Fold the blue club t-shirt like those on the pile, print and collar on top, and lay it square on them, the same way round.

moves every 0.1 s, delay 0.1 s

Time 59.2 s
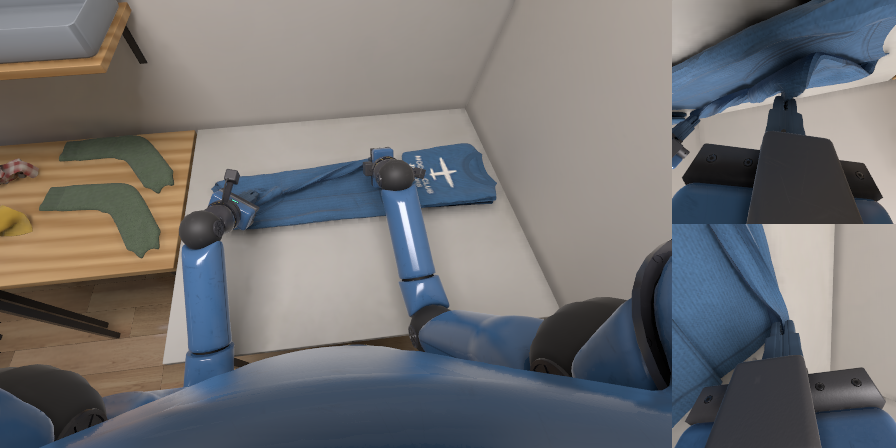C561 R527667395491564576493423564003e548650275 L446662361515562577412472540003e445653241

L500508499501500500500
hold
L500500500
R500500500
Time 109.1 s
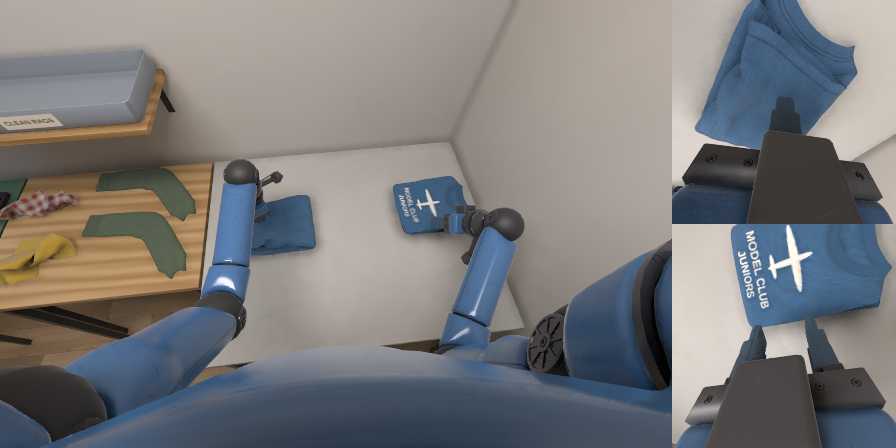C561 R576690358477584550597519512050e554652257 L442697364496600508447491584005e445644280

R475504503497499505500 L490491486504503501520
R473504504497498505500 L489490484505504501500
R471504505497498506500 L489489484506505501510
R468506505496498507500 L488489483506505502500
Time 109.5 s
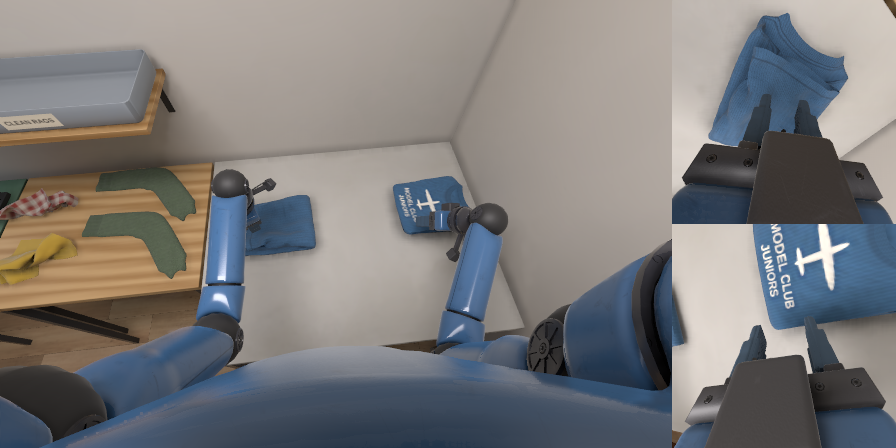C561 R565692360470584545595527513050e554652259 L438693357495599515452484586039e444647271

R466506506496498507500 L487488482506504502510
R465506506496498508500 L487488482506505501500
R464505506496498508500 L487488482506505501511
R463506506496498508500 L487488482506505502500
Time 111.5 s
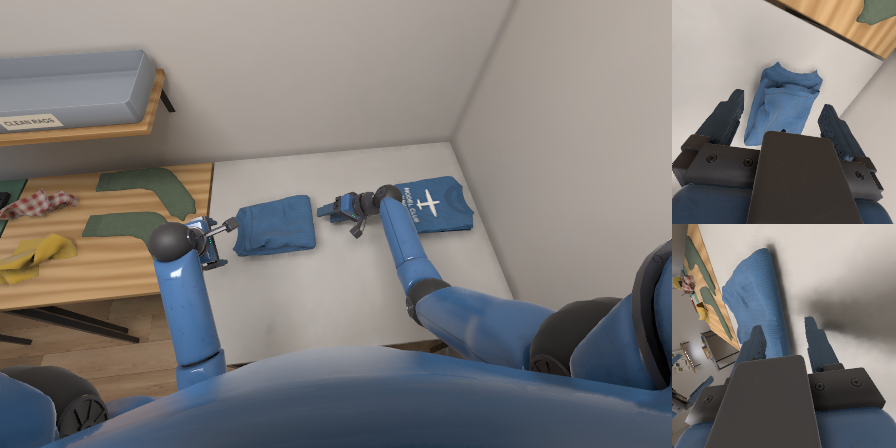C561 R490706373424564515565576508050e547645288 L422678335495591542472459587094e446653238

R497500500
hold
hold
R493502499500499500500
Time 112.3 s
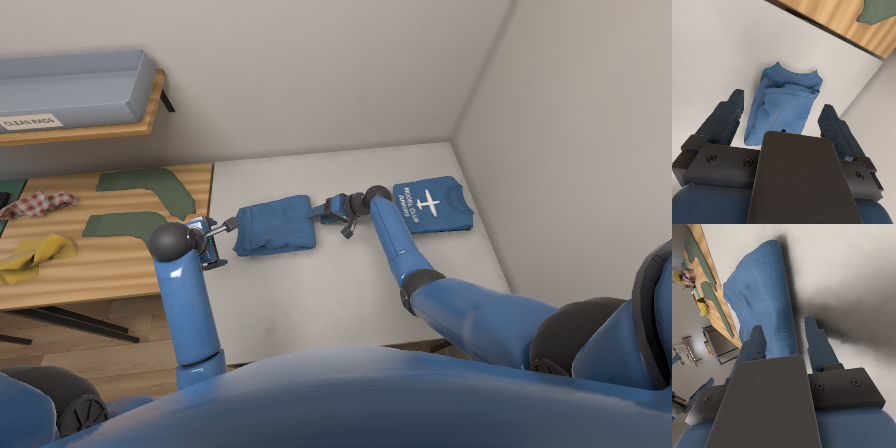C561 R482708372423563511563577510050e544643292 L422678335495591542472459587094e446653238

R487500498
R488500498
R490500499
R493500499
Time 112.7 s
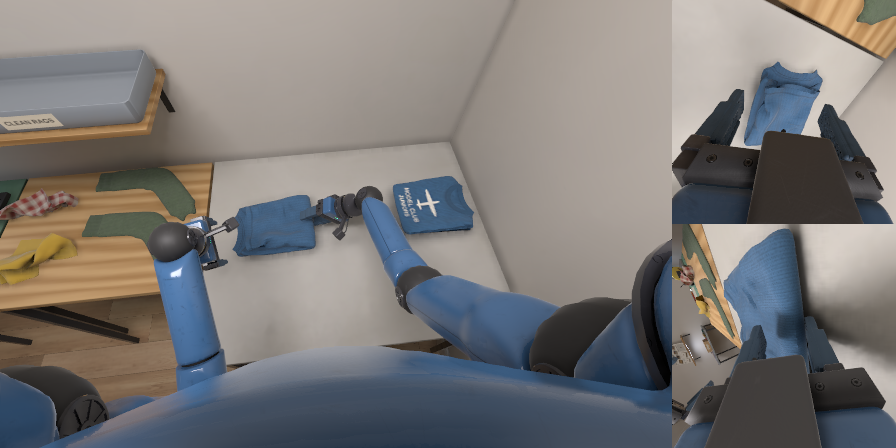C561 R477708371423563511563577510050e541643293 L422678335495591542472459587094e445653239

R494500499
hold
hold
hold
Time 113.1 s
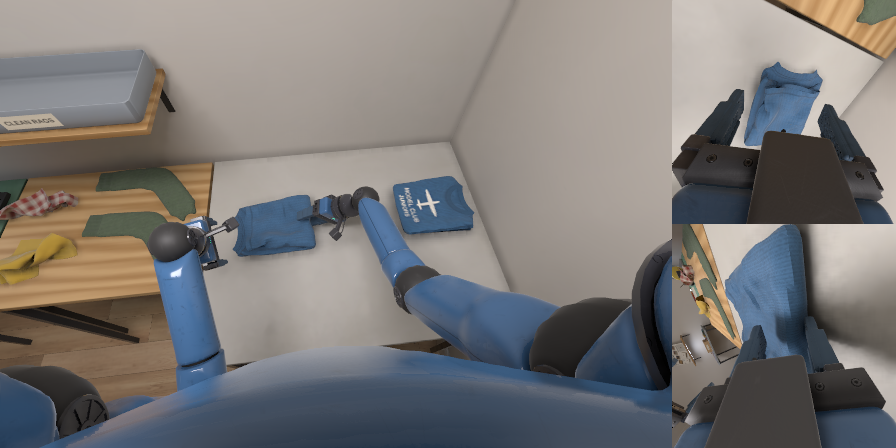C561 R475708371423563511563577510050e541642293 L422678335495591542472459587094e446653238

hold
R500500500500500500494
hold
R499500500
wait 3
R500500500500500500494
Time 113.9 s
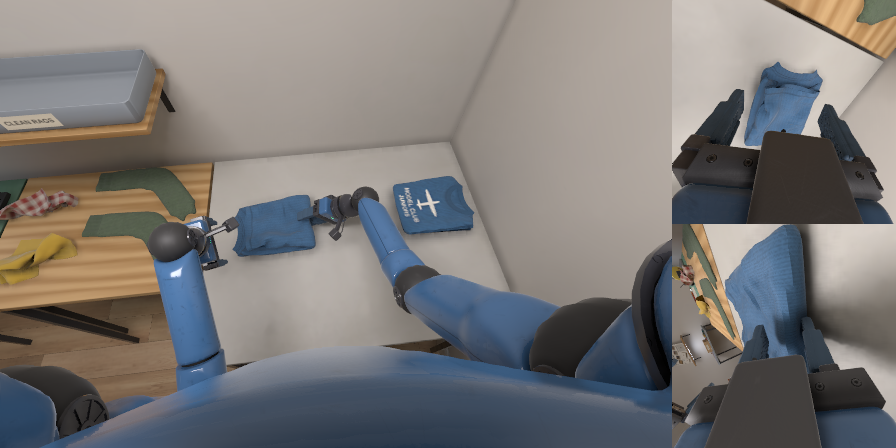C561 R475708371423563511563577510044e540642293 L422678335495591542472459587094e446653238

R501501500
R502502500500500500494
R501502500
R501502500500500500494
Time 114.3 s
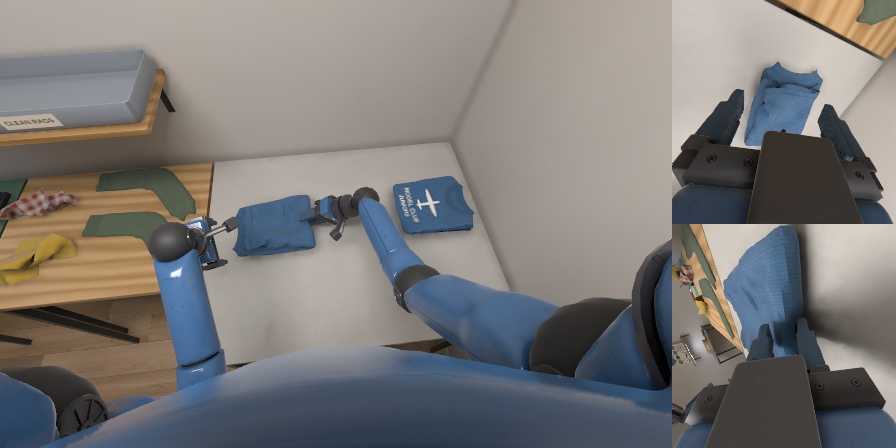C561 R475709371423563511564577510032e541642294 L422678335495591542472459587094e446653238

R501502500
R501502501500500500494
R501502500
R501503500500500500494
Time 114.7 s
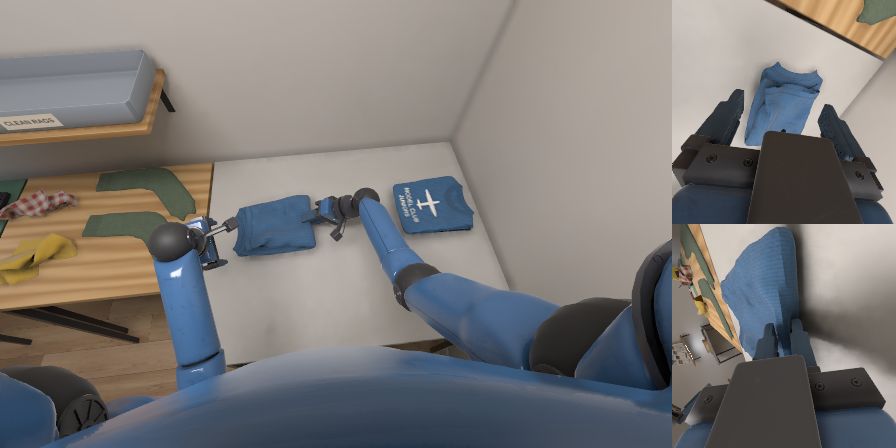C561 R475710371423563510563577510020e541642294 L422678335495591542472459587094e446653238

R501503500
R501502501500500500493
R502503500500500500493
R502503500
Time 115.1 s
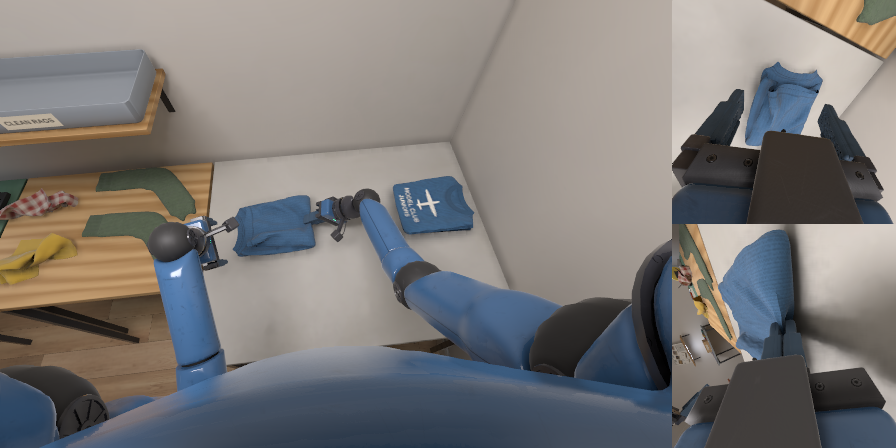C561 R476711371423563510563577510006e540641295 L422678335495591542472459587094e446653238

R502502500
hold
hold
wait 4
R503496500500500497500
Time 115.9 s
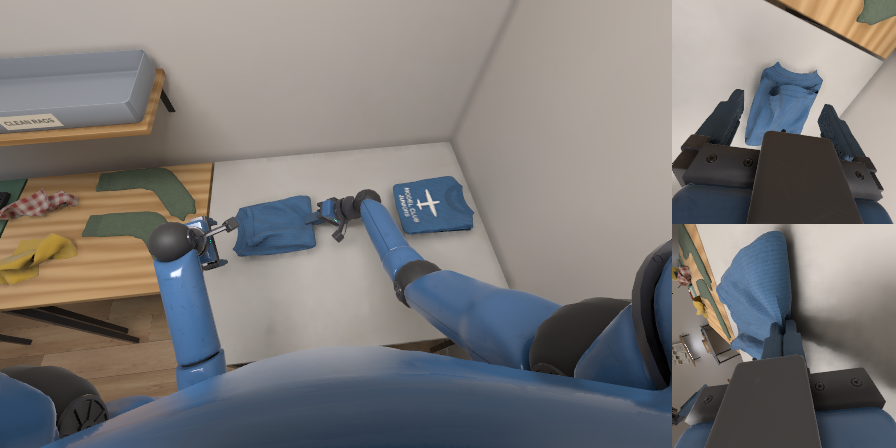C561 R477712372423563510563577510006e541641295 L422678335495591542472459587094e446653238

R506491500501500494500
R507486501502500492500
R509482501502500490500
R511478502502501488500
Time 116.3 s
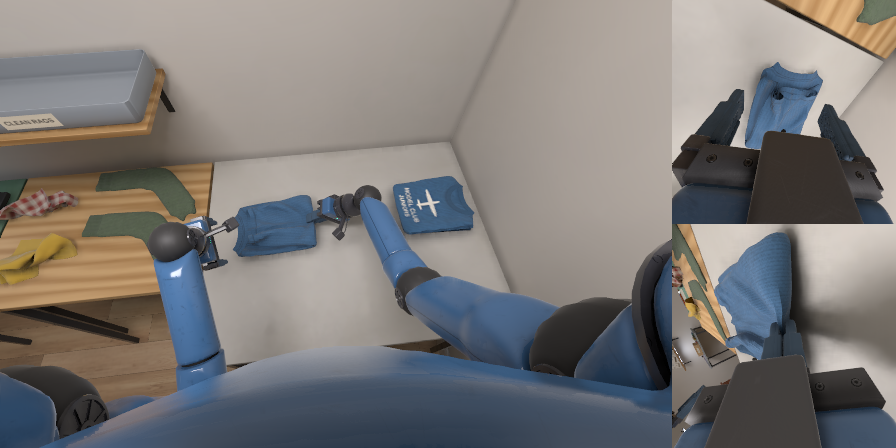C561 R479709372428568511569571511006e541643292 L422678335495591542472459587094e446653238

R513476502502501487500
R514477502502500487500
R515480502501500487500
R514481502501501487500
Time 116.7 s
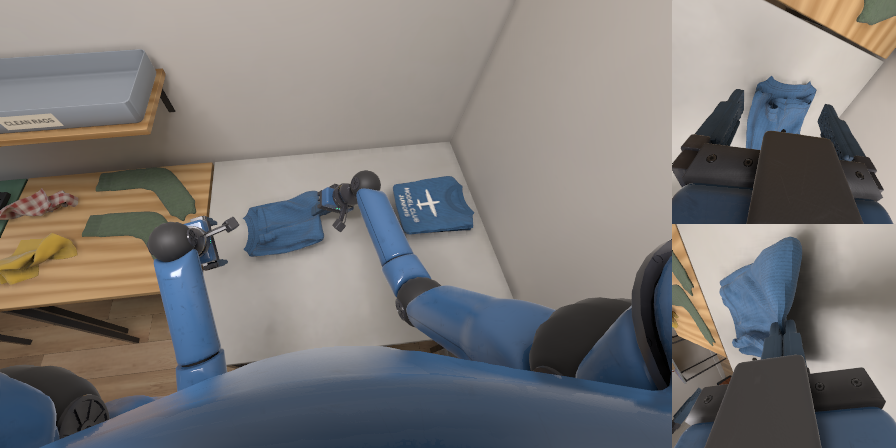C561 R484699373442580515582556513006e541645288 L422678335495591542472459587094e446653239

R514481503502501487500
R514481502502500487500
R514480502502500488500
R514480502502500488500
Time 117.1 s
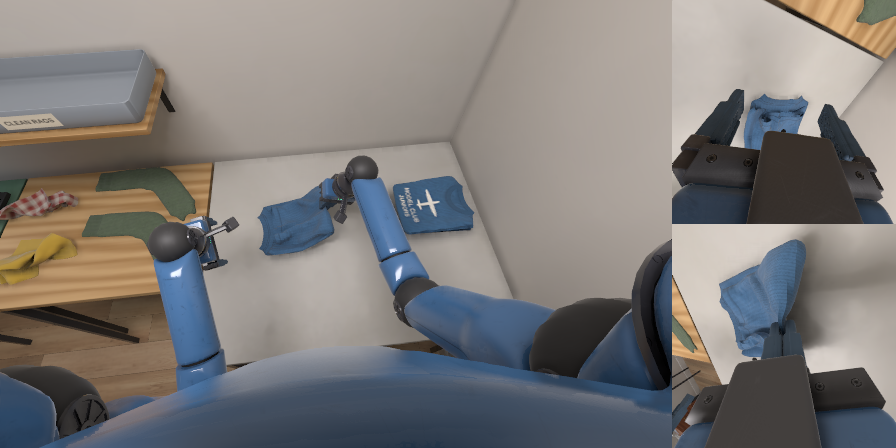C561 R491690373459590517591539513006e540645288 L422678335495591542472459587094e446653238

R514481502501500487500
R514481503501501487500
R514481503502501487500
R514481502502500487500
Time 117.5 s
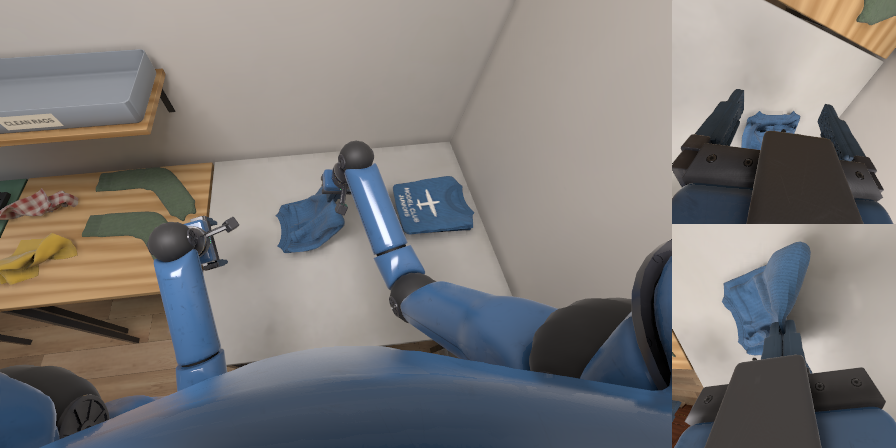C561 R497682375477595520597520513006e538643290 L422678335495591542472459587094e446653238

R514480502502500488500
R513480502501500488500
R513481501501500487500
R513481502502501487500
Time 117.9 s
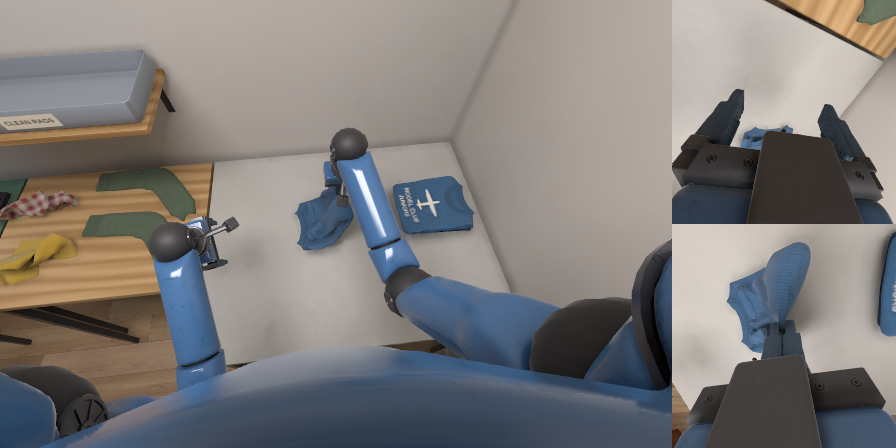C561 R503673375495597522599502513005e535642293 L422678335495591542472459587094e446653238

R513481502502501487500
R513481502501500487500
R513480502501500487500
R514480502501501487500
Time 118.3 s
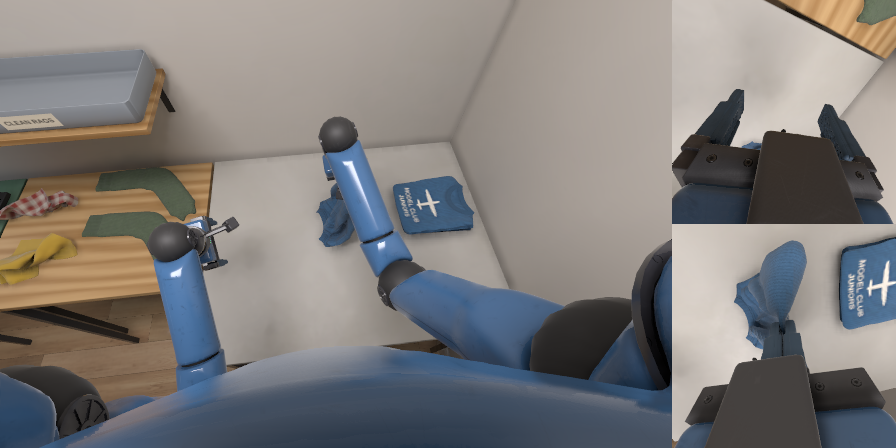C561 R509665376515596525598482512005e532640295 L422678335495591542472459587094e446653238

R514481502502501487500
R517481502502500488500
R520481502501500488500
R520482503501500489500
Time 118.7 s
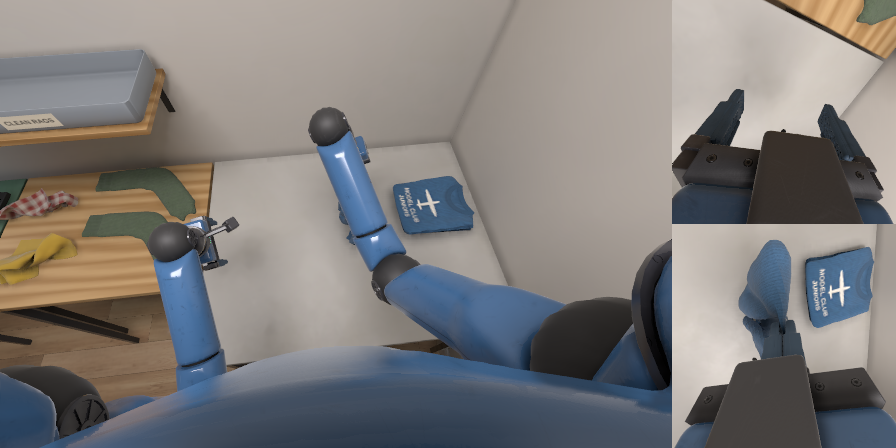C561 R516656377533591527592463511005e529638297 L422678335495591542472459587094e446653238

R518483503502500489500
R517485504502500490500
R515487503501500491500
R513488502501500492500
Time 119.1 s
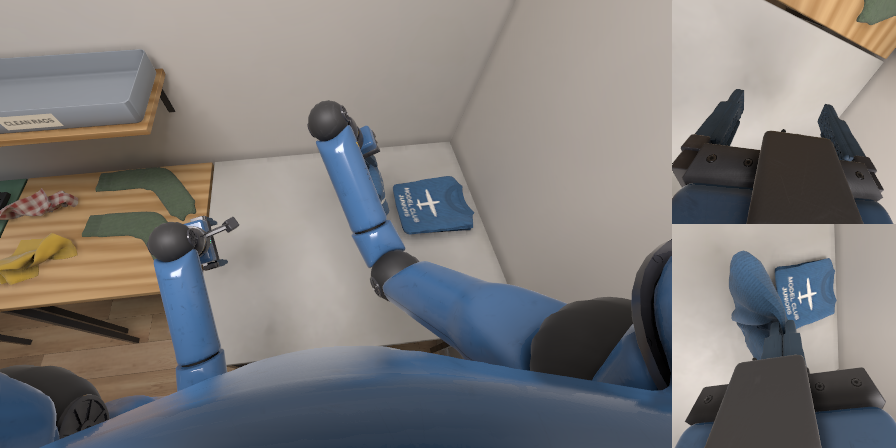C561 R524649379547584529585449510005e529637298 L422678335495591542472459587094e446653238

R511490501501500494500
R510491501501500495500
R508492501501500495500
R504495500
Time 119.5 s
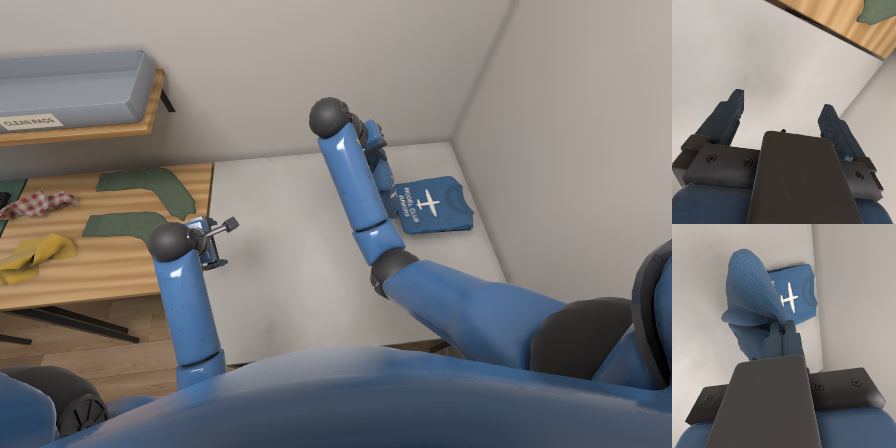C561 R529645380555578530580441509005e529636299 L422678335495591542472459587094e446653238

hold
R500500500
hold
hold
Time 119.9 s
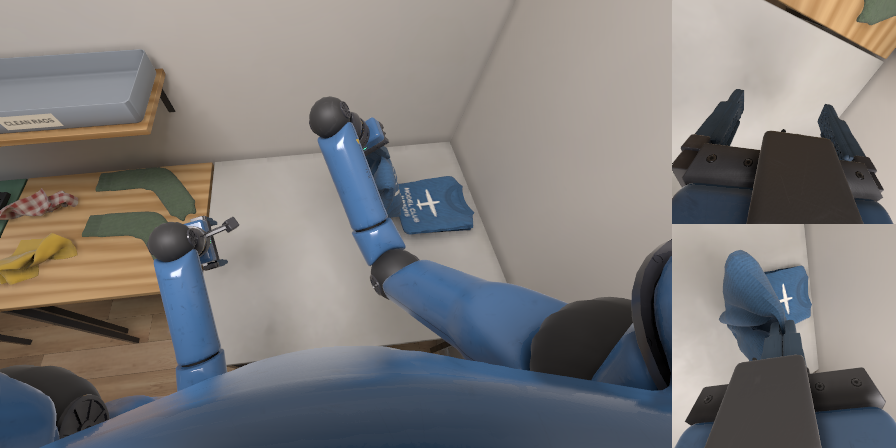C561 R530643380557577530578439509005e529636299 L422678335495591542472459587094e446653238

hold
hold
hold
hold
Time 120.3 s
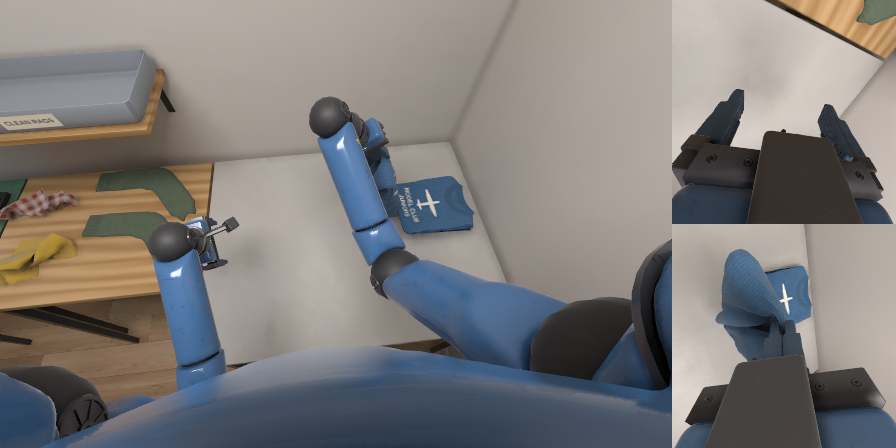C561 R530643380557577530578439509005e529636299 L422678335495591542472459587094e446653238

hold
hold
hold
hold
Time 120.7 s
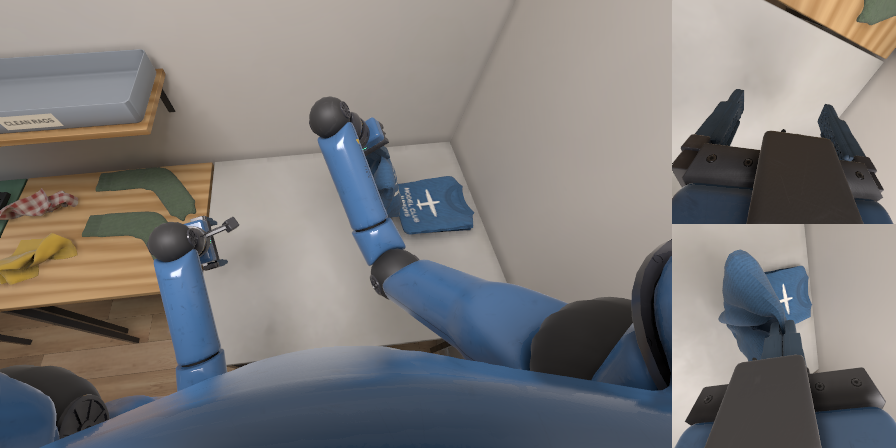C561 R530643380557577530578439509005e529636299 L422678335495591542472459587094e446653238

hold
hold
hold
hold
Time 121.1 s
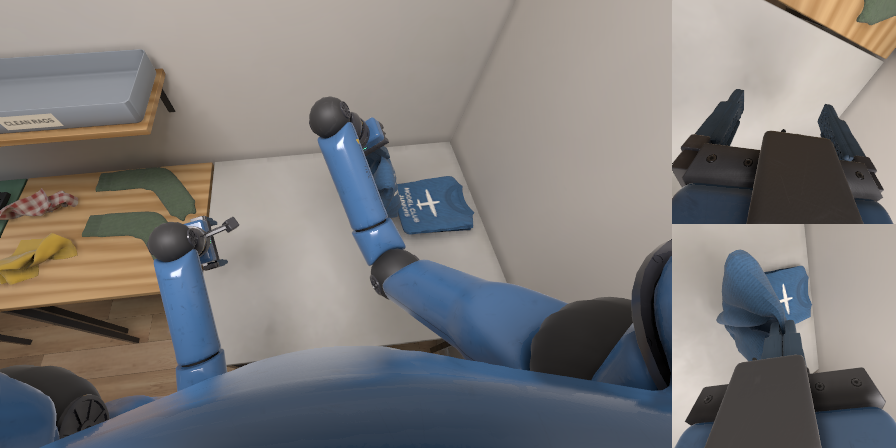C561 R530643380557577530578439509005e529636299 L422678335495591542472459587094e446653238

hold
hold
hold
R501499500
R505498500
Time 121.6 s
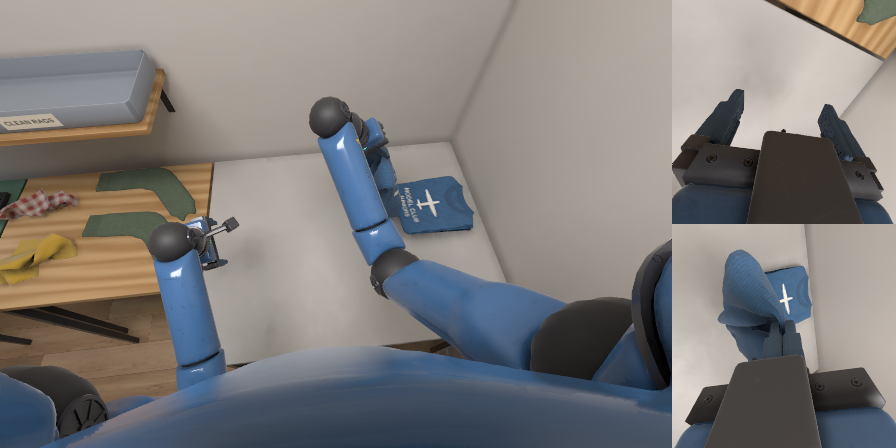C561 R530643380557577530578439509005e529636299 L422678335495591542472459587094e446653238

R510498500499500499500
R514498500
R516497501500501499500
R519496502
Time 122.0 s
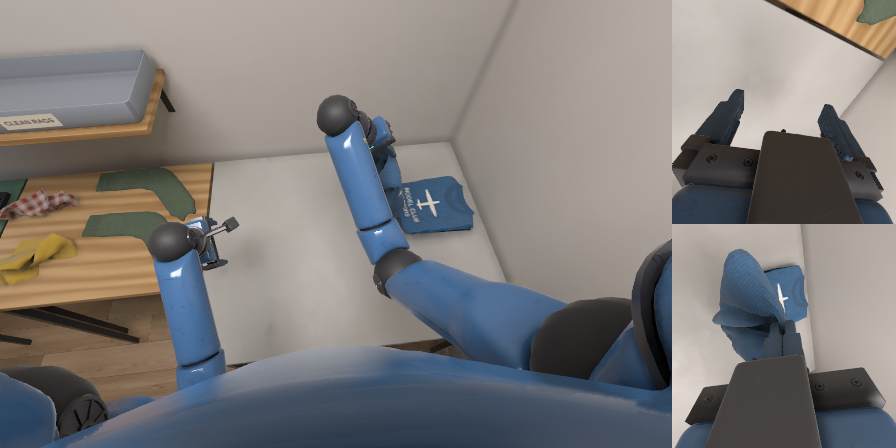C561 R535643380557576530578438509005e530637299 L422678335495591542472459587094e446653238

R522496503501500498500
R525496503
R527496503500500498500
R530495503500500498500
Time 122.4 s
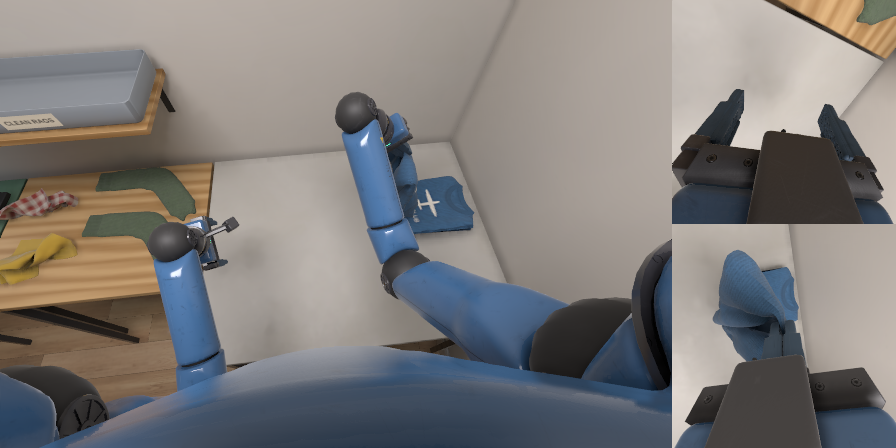C561 R545641381559575530577436509005e534638299 L422678335495591542472459587094e446653238

R532495503500500498500
R533497503
R534498504500500501500
R533499504
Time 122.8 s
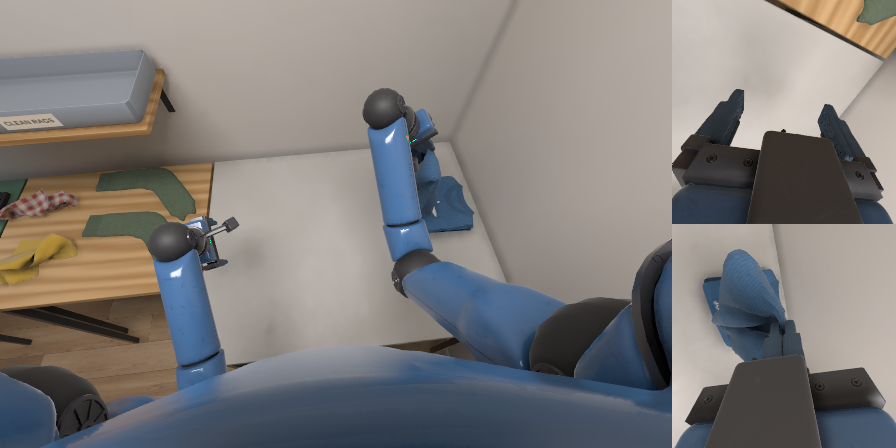C561 R559640383560574530576435509005e540639299 L422678335495591542472459587094e446653238

R531499504500500501500
R529499503500500502500
R528498503
R527499503500500501500
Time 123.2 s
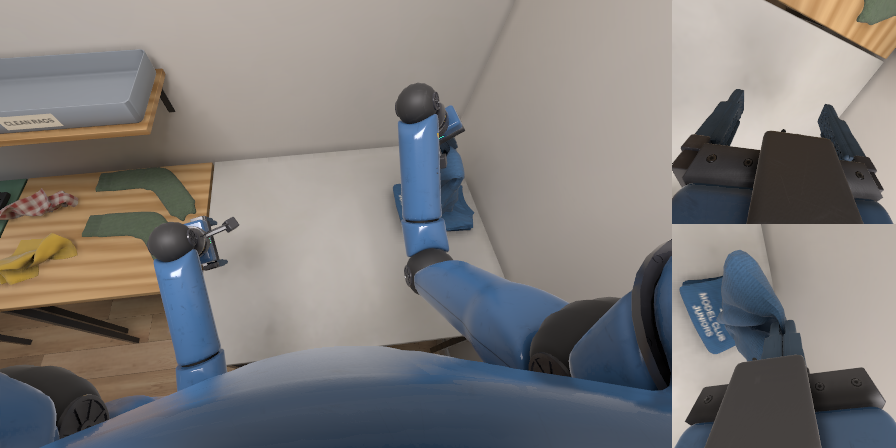C561 R573640385558576530578437509005e546639301 L422678335495591542472459587094e446653238

R525499503500500501500
R524499502500500501500
R522499502500500501500
R521499502500500501500
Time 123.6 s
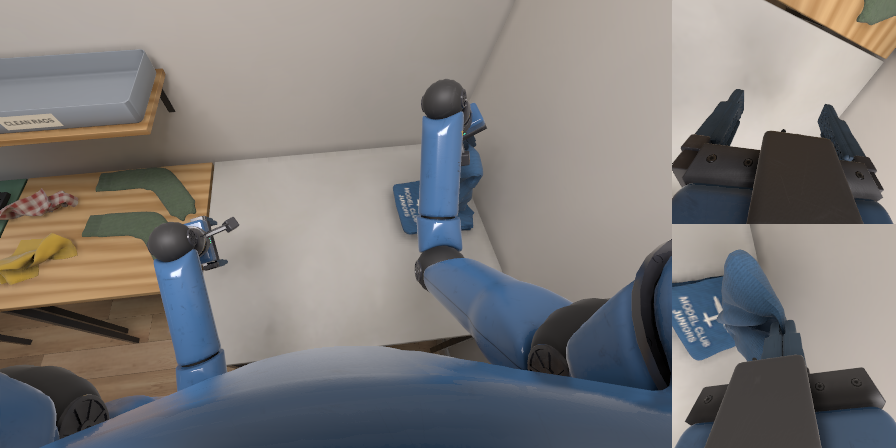C561 R584639386556577529579439509005e551638302 L422678335495591542472459587094e446653238

R519499502500500501500
R518499502
R517499502500500501500
R515499501
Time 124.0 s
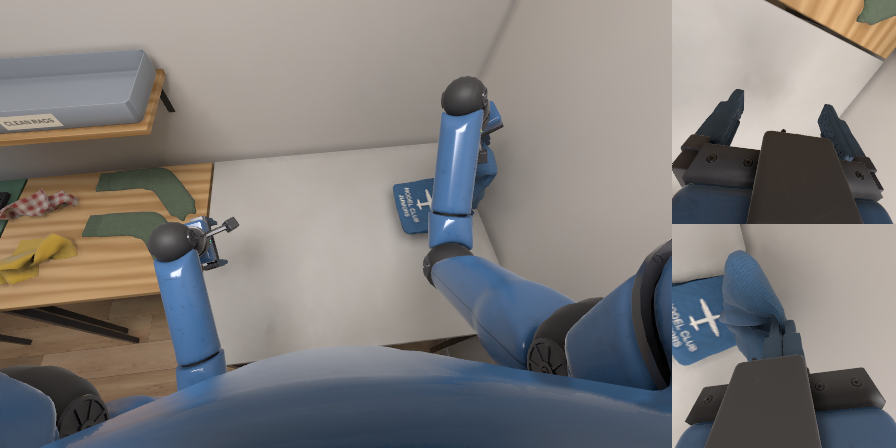C561 R593639387555578529580440509005e555637303 L422678335495591542472459587094e446653238

R513499501
R512500501
R510500501500500501500
R505499500
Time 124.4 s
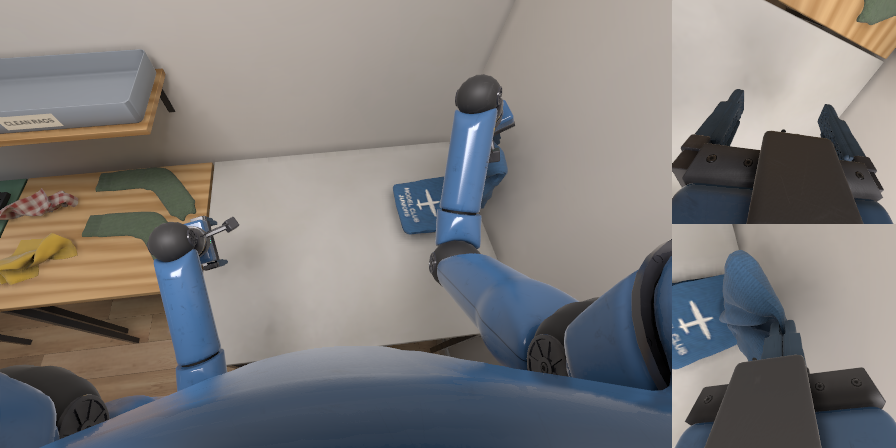C561 R599640388555579529580441509005e558637304 L422678335495591542472459587094e446653238

R502499500
hold
hold
hold
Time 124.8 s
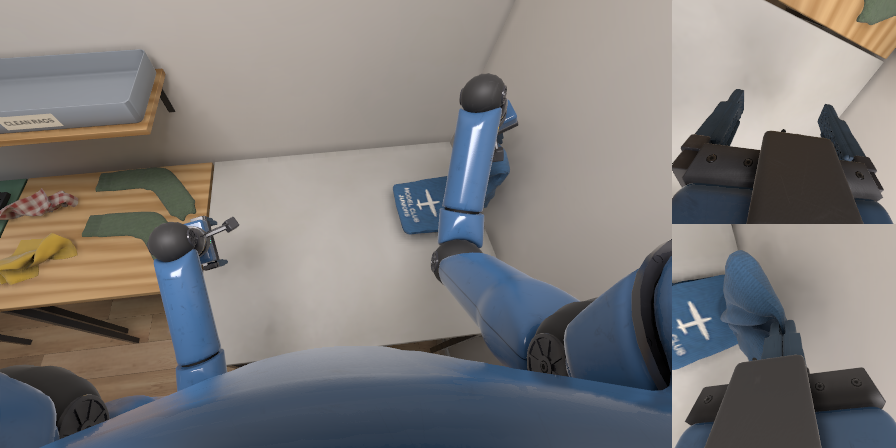C561 R600639388554579529581441509005e559636304 L422678335495591542472459587094e446653238

hold
hold
hold
hold
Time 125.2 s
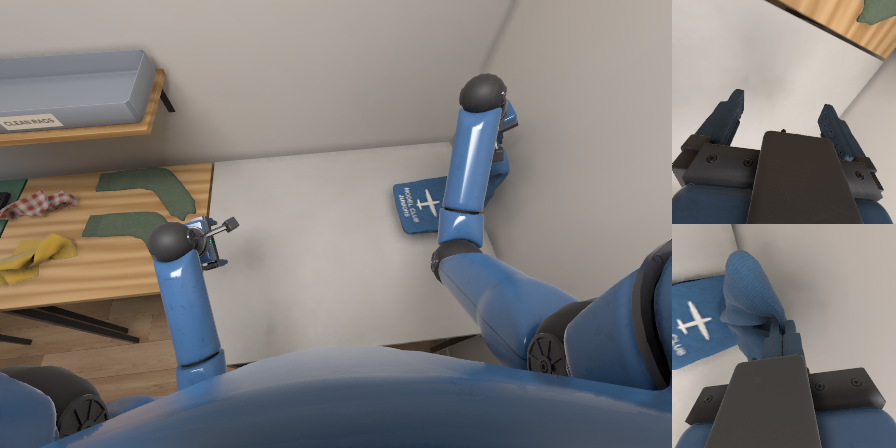C561 R600639388554579529581441509005e559636304 L422678335495591542472459587094e446653238

hold
hold
hold
hold
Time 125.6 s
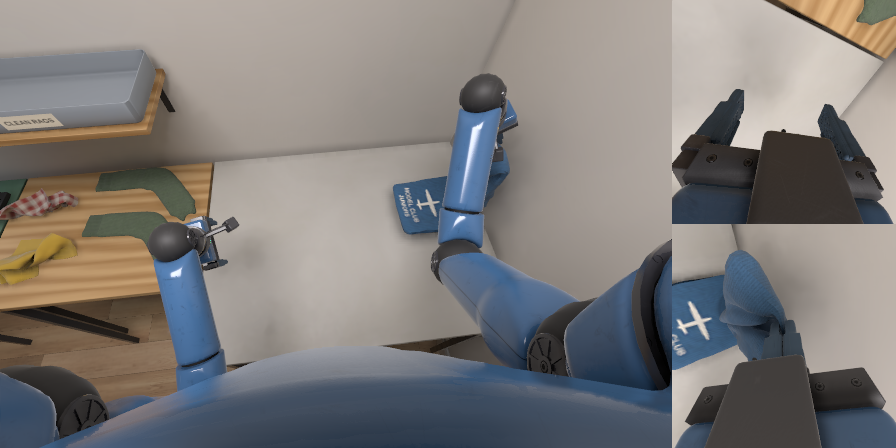C561 R600639388554579529581441509005e559636304 L422678335495591542472459587094e446653238

hold
hold
hold
hold
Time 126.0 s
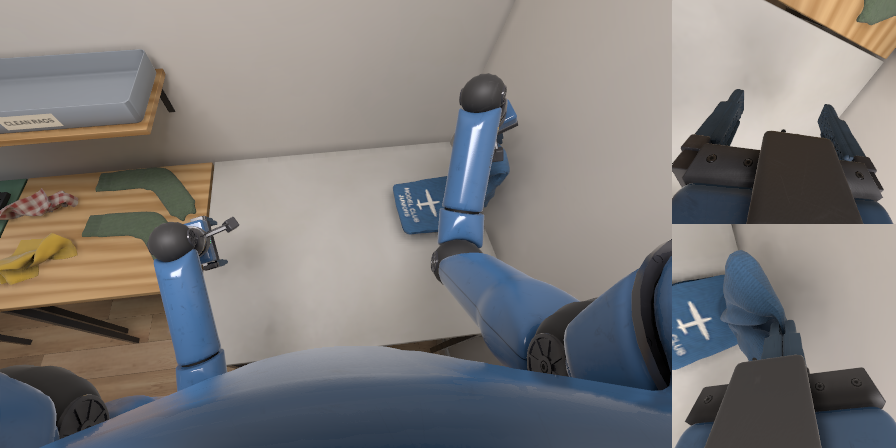C561 R600639388554579529581441509005e559636304 L422678335495591542472459587094e446653238

hold
L503500501500501497500
L507500502501502494500
L509501503501502492500
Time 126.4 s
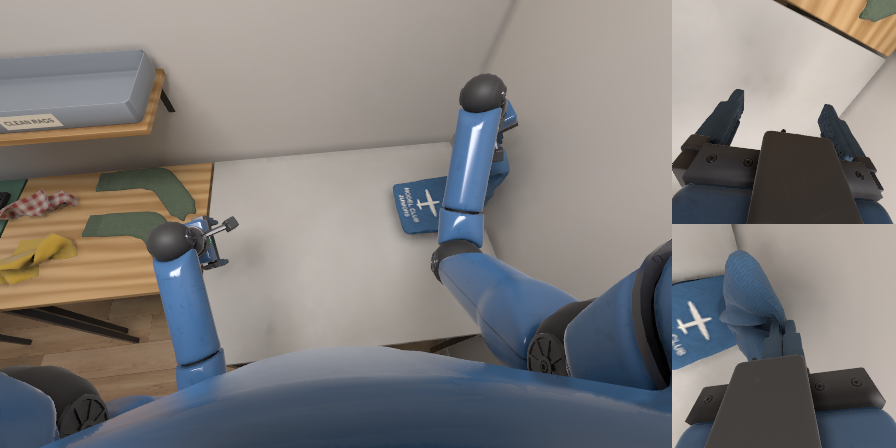C561 R600639388554579529581441509005e559636304 L423678335499591542471459587094e445653239

L510501503500502491500
L510501504500503490500
L511500504500503489500
L512500504500503488500
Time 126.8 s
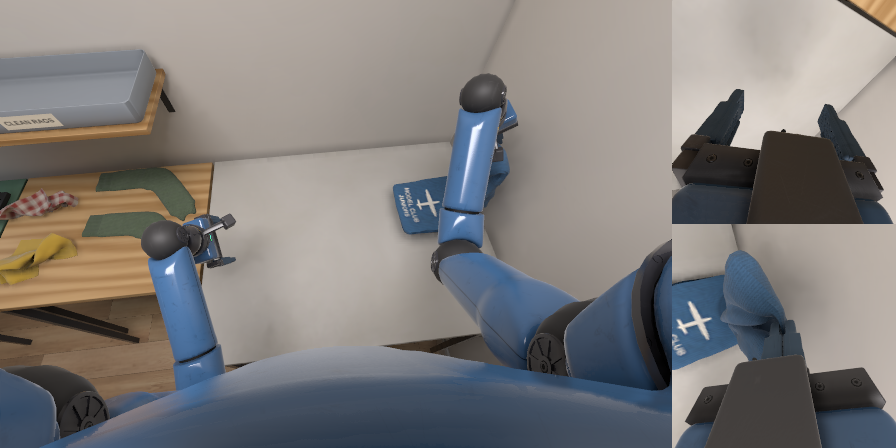C561 R600639388554579529581441509005e559636304 L428679337513590542469463588094e445653241

L514501504500503487500
L514501505501503487500
L514501505501503487500
L515501505500503486500
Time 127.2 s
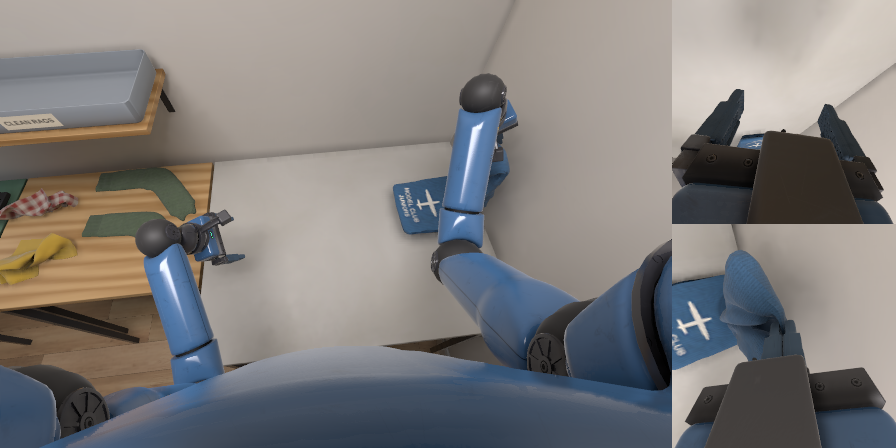C561 R600639388554579529581441509005e559636304 L434679339532585542467469589094e444653243

L515501505500504485500
L516501505501504485500
L516501505501503485500
L516501505501503485500
